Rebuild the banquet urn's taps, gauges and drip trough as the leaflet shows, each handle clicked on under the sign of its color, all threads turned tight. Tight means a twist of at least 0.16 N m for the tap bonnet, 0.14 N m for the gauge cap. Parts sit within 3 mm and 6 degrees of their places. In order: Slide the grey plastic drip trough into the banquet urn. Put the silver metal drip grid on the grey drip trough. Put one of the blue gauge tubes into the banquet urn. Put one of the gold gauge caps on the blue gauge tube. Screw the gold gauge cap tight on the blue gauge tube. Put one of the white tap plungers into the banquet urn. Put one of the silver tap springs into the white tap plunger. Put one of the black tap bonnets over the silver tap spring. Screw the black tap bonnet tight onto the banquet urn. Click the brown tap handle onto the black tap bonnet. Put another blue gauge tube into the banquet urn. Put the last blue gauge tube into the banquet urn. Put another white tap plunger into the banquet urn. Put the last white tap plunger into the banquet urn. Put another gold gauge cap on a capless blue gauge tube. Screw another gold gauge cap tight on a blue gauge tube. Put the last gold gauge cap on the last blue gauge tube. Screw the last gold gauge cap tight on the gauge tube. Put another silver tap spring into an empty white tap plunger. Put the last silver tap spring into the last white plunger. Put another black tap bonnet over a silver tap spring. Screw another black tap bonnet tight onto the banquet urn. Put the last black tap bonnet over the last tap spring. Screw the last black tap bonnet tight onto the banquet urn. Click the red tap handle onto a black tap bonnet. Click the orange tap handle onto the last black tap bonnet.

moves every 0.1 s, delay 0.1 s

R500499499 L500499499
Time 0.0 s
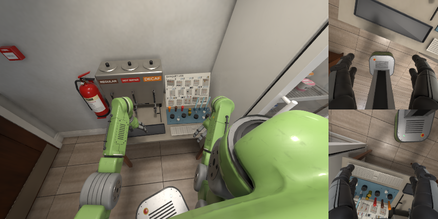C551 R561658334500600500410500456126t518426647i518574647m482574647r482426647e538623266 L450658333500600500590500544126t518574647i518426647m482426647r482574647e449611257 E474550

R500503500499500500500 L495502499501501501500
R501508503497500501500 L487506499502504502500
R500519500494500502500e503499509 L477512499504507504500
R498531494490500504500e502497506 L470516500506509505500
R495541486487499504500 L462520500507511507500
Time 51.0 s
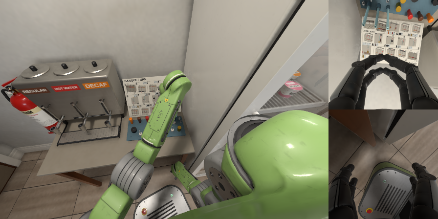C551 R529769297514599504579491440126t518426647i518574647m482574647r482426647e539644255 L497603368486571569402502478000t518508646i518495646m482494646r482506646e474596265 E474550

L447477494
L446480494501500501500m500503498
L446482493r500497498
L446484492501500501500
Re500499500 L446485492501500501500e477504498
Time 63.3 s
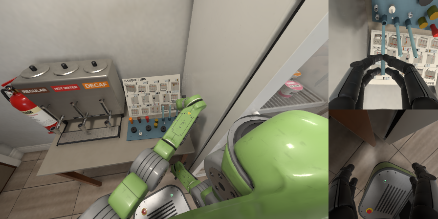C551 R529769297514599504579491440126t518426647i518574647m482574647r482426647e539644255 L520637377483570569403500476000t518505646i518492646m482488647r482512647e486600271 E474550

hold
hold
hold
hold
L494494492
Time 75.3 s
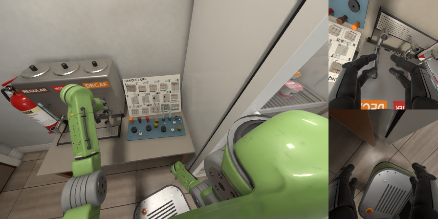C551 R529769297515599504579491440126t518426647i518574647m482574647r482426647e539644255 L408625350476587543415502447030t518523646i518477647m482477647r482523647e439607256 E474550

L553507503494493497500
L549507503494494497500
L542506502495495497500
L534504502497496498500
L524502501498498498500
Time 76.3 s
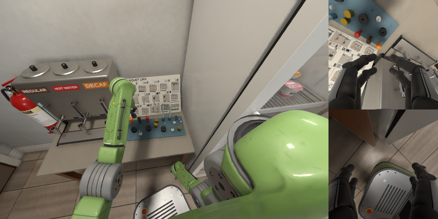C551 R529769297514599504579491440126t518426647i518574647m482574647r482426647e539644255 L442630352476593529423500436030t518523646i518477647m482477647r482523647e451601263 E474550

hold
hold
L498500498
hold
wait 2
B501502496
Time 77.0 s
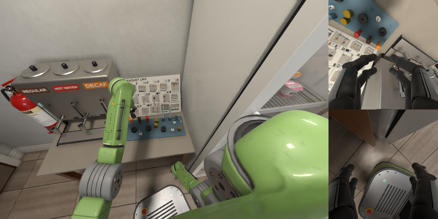C551 R529769297514599504579491440126t518426647i518574647m482574647r482426647e539644255 L441630352476593529423500436030t518523646i518477647m482477647r482523647e451601262 E474550

B503507484
L499499499 B507515466
B511523450
B514528438
B515531432
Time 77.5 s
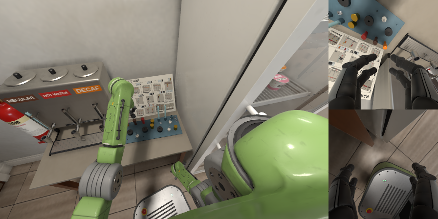C551 R528769297514599504580491440126t518426647i518574647m482574647r482426647e538644256 L440630352476593529423500436030t518523646i518477647m482477647r482523647e450601262 E474550

B516531431
B514529437
B512524446
B508517461
B505509479
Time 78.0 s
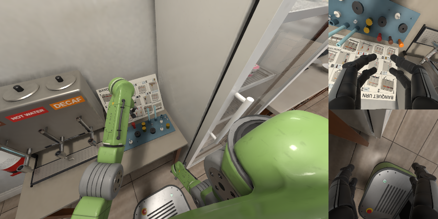C551 R530769297515599504579491440126t518426647i518574647m482574647r482426647e540644255 L441630352476593529423500436030t518523646i518477647m482477647r482523647e452601262 E474550

hold
hold
hold
hold
hold
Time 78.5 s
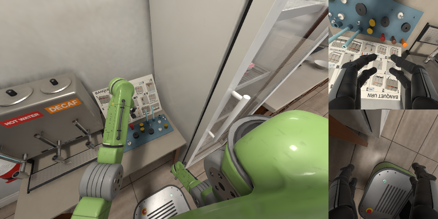C551 R529769297514599504580491440126t518426647i518574647m482574647r482426647e539643255 L441630352476593529423500436030t518523646i518477647m482477647r482523647e451601262 E474550

hold
R500502499 L499501499
R500507499e500508500 L500507499e500507500
R500514499e501516499 L501514498e500516500
R500521499e500521500 L500521498e500522500
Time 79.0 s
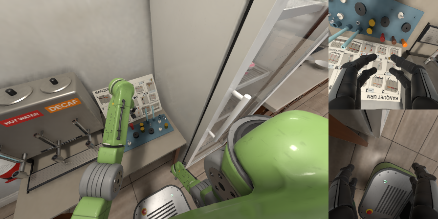C551 R529769298514599504579491440126t518426647i518574647m482574647r482426647e539643256 L441631352476593529423500436030t518523646i518477647m482477647r482523647e451600262 E474550

R500526500e497523505 L500526499e500524499
R500526500e498523505 L500526499e500524500
R500524499e499523502 L500524499e500524500
R500521499e500522499 L500520499e500522501
R500522499e500522500 L500521499e500522500
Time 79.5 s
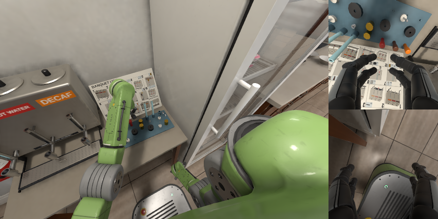C551 R529771297514599504579491440126t518426647i518574647m482574647r482426647e538643257 L441632352476593529423500436030t518523646i518477647m482477647r482523647e451601262 E474550

R500522500e500523500 L500521499e500522500
R500522500e500523500 L499522499e500523500
R500522499e500523499 L499522499e500523500
R500520499e501523498 L500520499e500522501
R500516500e503521494 L500516499e500519501
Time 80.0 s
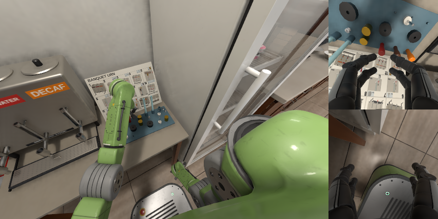C551 R529771297514599504579491440126t518426647i518574647m482574647r482426647e538643257 L441632352476593529423500436030t518523646i518477647m482477647r482523647e451601262 E474550

R500508500e502513495 L500507499e500511501
hold
L500499499
hold
hold
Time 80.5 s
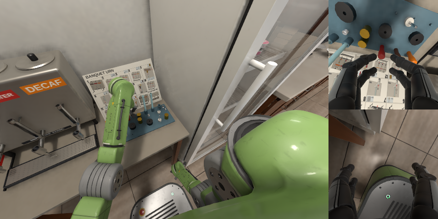C551 R529769297514599504580491440126t518426647i518574647m482574647r482426647e539644255 L441630352476593529423500436030t518523646i518477647m482477647r482523647e451601263 E474550

L501500499
L509500498501500500500
L518500498501499500500
L527500499501497500500
L535501500501494500500
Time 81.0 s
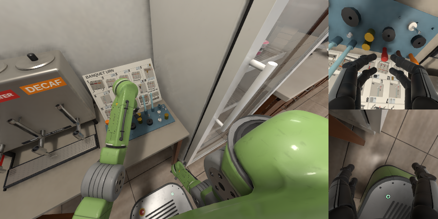C551 R529769297514599504579491440126t518426647i518574647m482574647r482426647e539644255 L446631352476592530424501435030t518523646i518477647m482477647r482523647e453601262 E474550

L543502501501492500500
L548502502500490500500
L551502504499489500500
L551503506498488500500
L551505508497488501500
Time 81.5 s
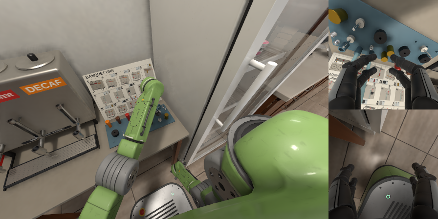C551 R529769297514599504579491440126t518426647i518574647m482574647r482426647e539644255 L469632354470592525436500423030t518523646i518477647m482477647r482523647e463596267 E474550

L551507509497488501500e533477529
L547508510498489501500e533483528
Re500500501 L542510509499490501500e530488526
L534511508501492499500e523491518
L526511506503495497500e515495509
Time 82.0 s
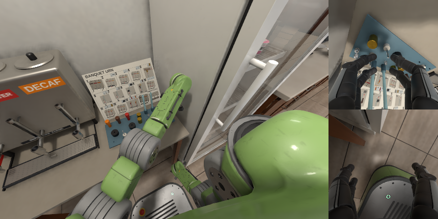C551 R529768297514599504579491440126t518426647i518574647m482574647r482426647e539644255 L493636359463592513453494412030t518523646i518477647m482477647r482523647e480585281 E474550

Re500500499 L517510504504498497500e508502503
L510507503504499497500
L505503501
L501502500
hold
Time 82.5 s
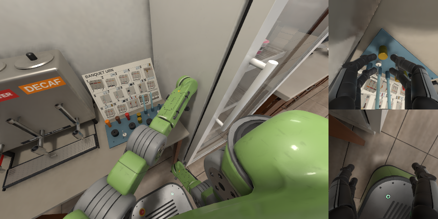C551 R529768297514599504579491440126t518426647i518574647m482574647r482426647e539643255 L501640361466593516457500410030t518523646i518477647m482477647r482523647e484584283 E474550

hold
L499506499t500498500i500502500m500502500r500498500
L498514499500501500500t500497499i500506498m500505498r500495498
L498519499t500498500i500501500m500502500r500498500
L499519500
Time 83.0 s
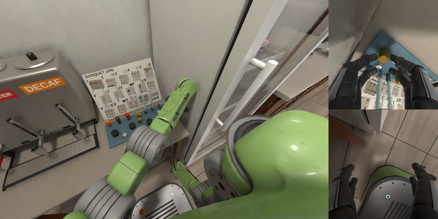C551 R529768297514599504579491440126t518426647i518574647m482574647r482426647e539643255 L500644361466593516456500410024t518521646i518480646m482480646r482520646e484585283 E474550

L499515499501500500500
L499510499i500499500
L500505499
L500501499
hold
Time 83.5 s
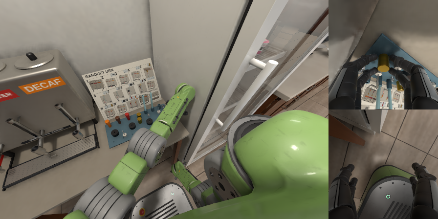C551 R529768297514599504579491440126t518426647i518574647m482574647r482426647e539643255 L500650362466593517456500410026t518521646i518479647m482479647r482521647e484588283 E474550

Lt500498500i500503500m500503500r500497500
Lt500496500i500505500m500505500r500495500
Lt500496500m500505500r500494500
Lt500496500i500505500m500506500r500494500
Lt500496500i500505500m500506500r500494500
Lt500496500i500505500m500506500r500494500
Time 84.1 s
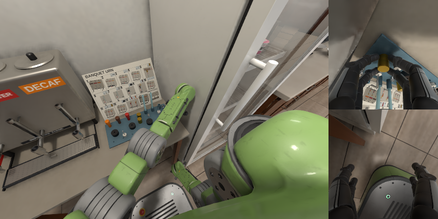C551 R529768297514599504579491440126t518426647i518574647m482574647r482426647e539643255 L500650362466593517456500410017t518516646i518484647m482485647r482515647e484588283 E474550

Lt500495500i500505500m500506500r500494500
Lt500501500i500505500m500506500r500494500
Li500500499m500506500r500499500
Lt500496499i500504498m500504498r500495498
Lt500492497i500509496m500509495r500490495
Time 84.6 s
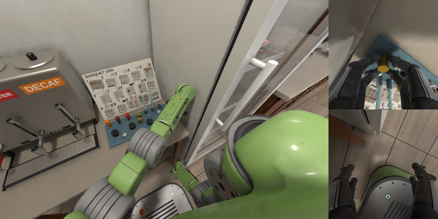C551 R529768297514599504579491440126t518426647i518574647m482574647r482426647e539643255 L500650362466593517456500410011t518515647i518488647m482492648r482510648e484588283 E474550

Lt500491497i500511496m500509495r500489495
L499498499
L499493499i500510496
L499487499t500495498
L500481498
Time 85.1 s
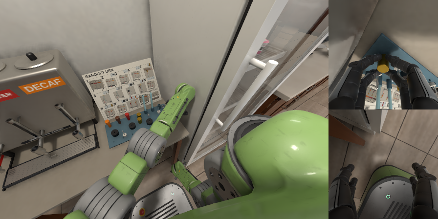C551 R529768297514599504579491440126t518426647i518574647m482574647r482426647e539643255 L500648362466593517456500410006t519511646i518489646m482494646r482507646e484587283 E474550

L500479498
L500481498t500494498i500511496m500509496r500491496
L499486499t500493497i500512495m500510495r500489495
L499492499t500492497i500513494m500511494r500488494
hold
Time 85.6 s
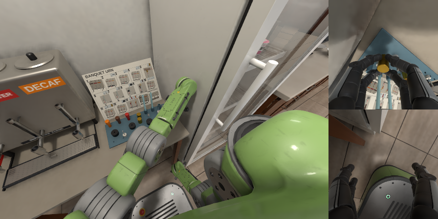C551 R529768297514599504579491440126t518426647i518574647m482574647r482426647e539643255 L500640362466593517456500410003t519510645i518491646m482494646r482507646e484584283 E474550

Li500512495m500511495
Lr500488495
L499498499
L494492499
L487485499
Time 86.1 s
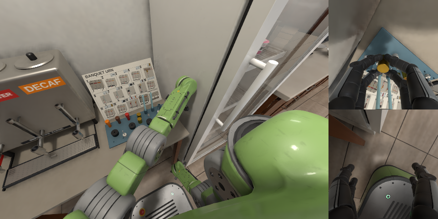C551 R529768297514599504579491440126t518426647i518574647m482574647r482426647e539643255 L500640362466593517456500410001t519509645i518491646m482494645r482506646e484584283 E474550

L478478498501501500500
L469476496502503500500
Re500499500 L460476492502504501500e477516487
L453478488501505501500
L449483486501505501500
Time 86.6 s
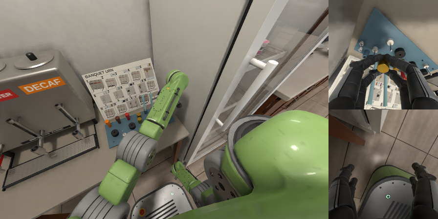C551 R529768297514599504580491440126t518426647i518574647m482574647r482426647e539643255 L487630360467592520453503412001t519508645i518492646m482494645r482506646e476587279 E474550

L447488484502505502500
L447493482502504502500
L447494481502504502500
L446495481501504502500
L446496481501504502500
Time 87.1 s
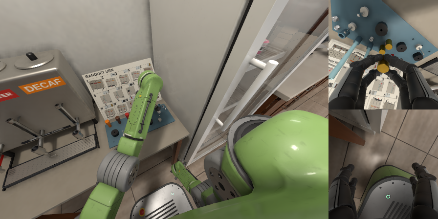C551 R529768297514599504579491440126t518426647i518574647m482574647r482426647e539643255 L461624353468591527445505417001t519508645i518492646m482494645r482506646e462598267 E474550

Re500499500 L446496481502504503500e477519482
L447495481502504503500
L449493480502504502500
L449492478501504502500
L449491476501504503500
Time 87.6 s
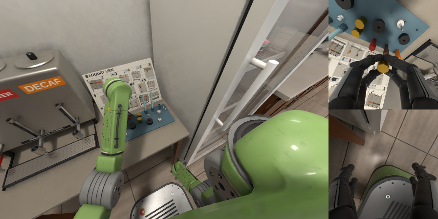C551 R529768297514599504579491440126t518426647i518574647m482574647r482426647e539643255 L434621343467589533438506422001t519508645i518492646m482494645r482506646e450606257 E474550

L451490475501504503500
L452489474502504503500
L453489473501504502500
Re500499500 L453488472501503502500e485505488
L454487471501503502500
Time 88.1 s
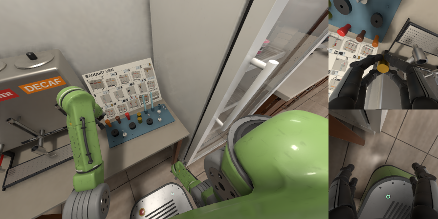C551 R529768297514599504579491440126t518426647i518574647m482574647r482426647e539643255 L408616330467586538432506427001t519508645i518492646m482494645r482506646e442609247 E474550

L454487471500504502500
L454488471500504502500
L454488471500503502500
L454489472500503502500
L453488472500504502500
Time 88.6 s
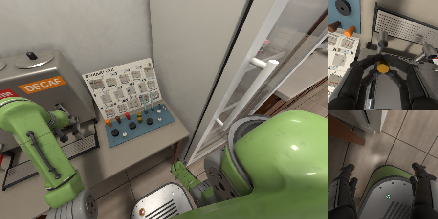C551 R529768298514599504579491440126t518426647i518574647m482574647r482426647e539643256 L382609314468585542426505433001t519508645i518492646m482494645r482506646e431609241 E474550

L453488472499504501500
Re500499500 L453487472499504501500e474489499
L454485474499504501500e472486500
L454481476498504500500e468481501
Re501500500 L455477478497504499500e467473502
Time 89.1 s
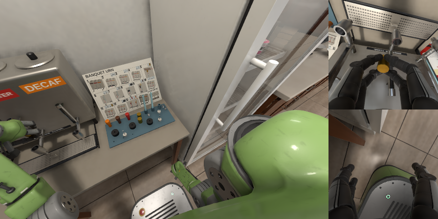C551 R529768298514599504580491440126t518426647i518574647m482574647r482426647e539643256 L359604302470585543421503438001t519508645i518492646m482494645r482506646e421604240 E474550

L456472483496504499500
L457468488496504498500
L458464495495504497500
L459463499493505496500
L461466500492505495500
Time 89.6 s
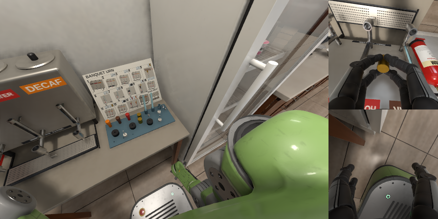C551 R529769298515599504579491440126t518426647i518574647m482574647r482426647e540643256 L336591294478590539417503445001t519508645i518492646m482494645r482506646e402584242 E474550

L464471499492504494500
L467478498492503494500
L470486497493502495500
L476494497494501496500
L483498498496500497500
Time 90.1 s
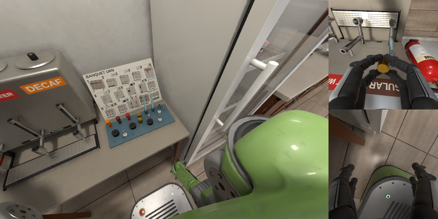C551 R530769297515599504579491440126t518426647i518574647m482574647r482426647e540643256 L317578292493596526413507451001t519508645i518492646m482494645r482506646e383555247 E474550

L492499500
L498499501499499501500
hold
L502499500500500501500
hold
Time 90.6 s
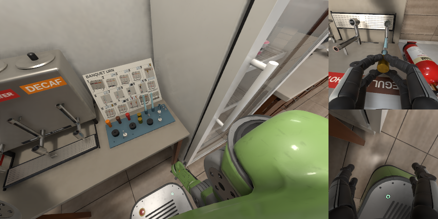C551 R530769297515599504579491440126t518426647i518574647m482574647r482426647e540643256 L312578291496598522413508451001t519508645i518492646m482494645r482506646e379549249 E474550

hold
L502502500
L503507499
L503511498
L502512498
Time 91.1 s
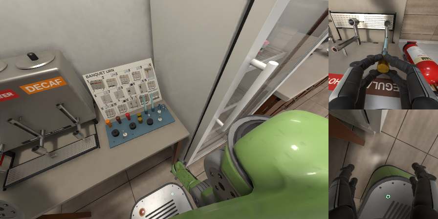C551 R530769297515599504579491440126t518426647i518574647m482574647r482426647e540643256 L313580291496597522413507451001t519508645i518492646m482494645r482506646e379552249 E474550

L502510498
L502507499
L502505499
L502505499
L501504499
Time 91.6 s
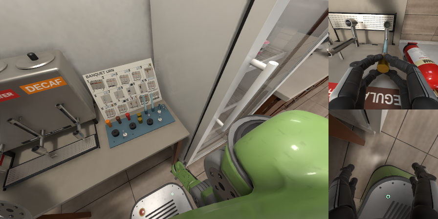C551 R530769297515599504579491440126t518426647i518574647m482574647r482426647e540643256 L313585291496597522413507451001t519508645i518492646m482494645r482506646e379557248 E474550

L501505500
L501503500
hold
hold
L501500498508501508500t499493497i500514493m500513493r500486493
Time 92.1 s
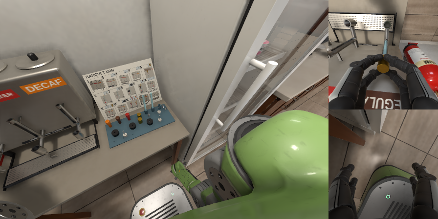C551 R529769298514599504579491440126t518426647i518574647m482574647r482426647e540643256 L313587291496597522413507451000t519508645i518492646m482494645r482506646e379558248 E474550

L503500496516502516500t499491496i500517492m500517492r500483491
L503500496515511520500t499491496i500519491m500517491r500482491
L502500497504530522500r500481490
L501500498494547524500i500519492m500517490r500479488
L500500499490554525500
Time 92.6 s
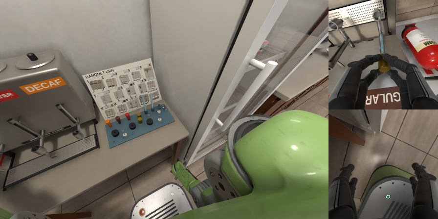C551 R529769298514599504579491440126t518426647i518574647m482574647r482426647e539643256 L313586290479590538403487478001t520507645i518490644m482496646r482510649e383576243 E474550

L499499499490555526500
L499499499490555526500e498509498
L499499500491553524500t499495497i500518493m500512492r500479488
L499499500492547521500t499502500i500509497m500502498r500490494
L499499500493538518500t499513502i500496500m500488502r500505498
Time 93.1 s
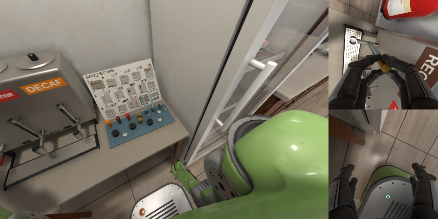C551 R529769298514599504579491440126t518426647i518574647m482574647r482426647e539643256 L313587290479590538441457568000t519503643i518490645m482499643r482508647e381579244 E474550

L500499500495527514500t499516503i500490501m500482503r500512500
L500499500499510505500t499516503i500488502m500482504r500512501
L501499499505482492500t499511502m500484503r500510501
L501498499510460482500t500503501m500494502r500504501
L502498499512450478500t500499500m500499500r500501500
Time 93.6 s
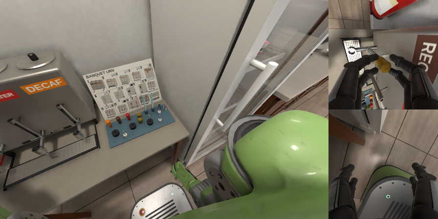C551 R530769297515599504579491440126t518426647i518574647m482574647r482426647e540643256 L313587290479589540443456569026t518523647i518480647m482478647r482521647e382580243 E474550

L502499499512449478500
L502499500512449477500
L502499500513449477500t500499500
L501498500513449477500
L501499499512449477500
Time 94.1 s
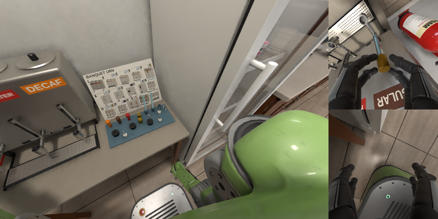C551 R530769297515599504579491440126t518426647i518574647m482574647r482426647e540643256 L313587290478589540402479492024t518520647i518480647m482480646r482521647e385577242 E474550

L502499499512449477500
L502499500512449478500
L502498500513449478500
L501498499513449477500
L501499499513449477500e502494499
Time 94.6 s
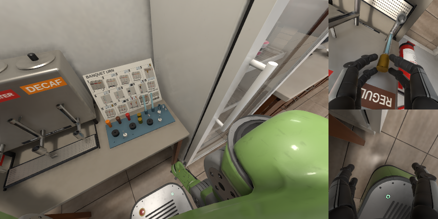C551 R529769298515599504579491440126t518426647i518574647m482574647r482426647e540643256 L313587290477589540449524417024t518520647i518480647m482480646r482521647e388572241 E474550

L501499499512449477500e500499501
L502500500512449477500e500499501
L502498500513449477500e500499500
L502498500513449477500e500500500
L501499499513449477500e499500500
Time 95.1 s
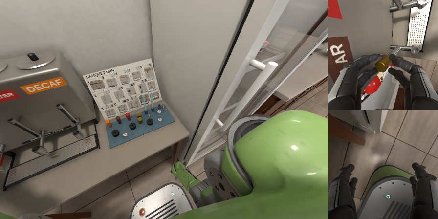C551 R529769298515599504579491440126t518426647i518574647m482574647r482426647e540643256 L313587290477589539546546424024t518520647i518480647m482480646r482521647e389570241 E474550

L501499499512449477500e500499500
L501499499512449477500e499500501
L502498500513449477500e499501501
L502498500512451479500t500495500i500505500m500504500r500496500e500500500
L501499499510457481500r500495500e499501501
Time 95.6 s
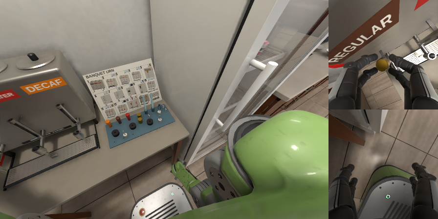C551 R529769298515599504579491440126t518426647i518574647m482574647r482426647e540643256 L313587290478589539597522504024t518520647i518480647m482480646r482520647e389570241 E474550

L501499499509465484500t500495500i500505500m500504500r500495500
L501499499507474489500t500495500i500505500m500505500r500495500
L502499499502491497500t500495500i500505500r500495500
L502498500495519509500t500499500i500505500m500505500r500495500
L501498500490541518500i500505500m500505500r500495500
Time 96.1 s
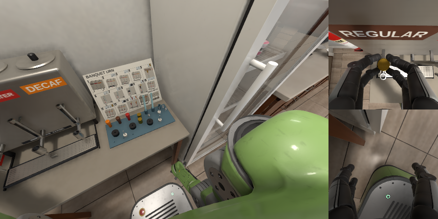C551 R529769298515599504579491440126t518426647i518574647m482574647r482426647e540643256 L313587290478589539589503545009t519512647i518487647m482486646r482513647e389569241 E474550

L501499499488550522500i500501499m500505500r500499499
L501500499488551523500t500497499i500505498m500502499r500494498
L501500500488552524500t500491497i500512495m500509496r500486495
L501499500488552524500t500487494i500520491m500515492r500479491
L501499500487552523500t500487494i500522489m500516492r500477489
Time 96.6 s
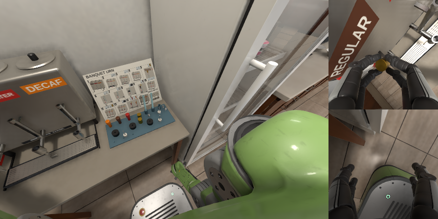C551 R529769298515599504579491440126t518426647i518574647m482574647r482426647e540643256 L313587290477589539581540456004t519509646i518489647m482493645r482514647e387573242 E474550

L502499500487551523500t500489495r500478489e493511503
L502499500488551523500r500482491
L502498499488551523500
L502498499488552524500i500519491r500482491
L502499500488551524500
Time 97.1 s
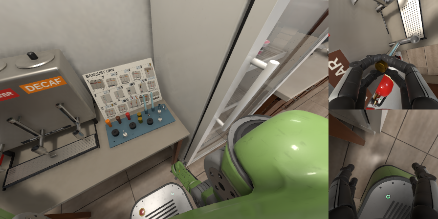C551 R530768298515599504579491440126t518426647i518574647m482574647r482426647e540643255 L313586290478589540495540408000t521502642i518491645m482497644r482508645e384577243 E474550

L503499500488551525500
L503499499488551525500e500506501
L502500498488552526500m500515491
L502500498489551526500e502507500
L501500498489551526500
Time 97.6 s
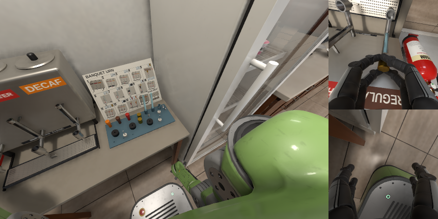C551 R529769297514599504579491440126t518426647i518574647m482574647r482426647e540643255 L313587290480590539413502451000t521500641i518490645m482495646r482509647e381578243 E474550

L500500498490551526500e501507499
Re501501500 L499500498490551525500e502506498
L498500499490551525500t497499500i500517494m500507495r500483492e502504498
L498500499490551525500i500518494m500508496r500482492
L498500500491549523500t499499500i500517494m500506497r500483492e499506499
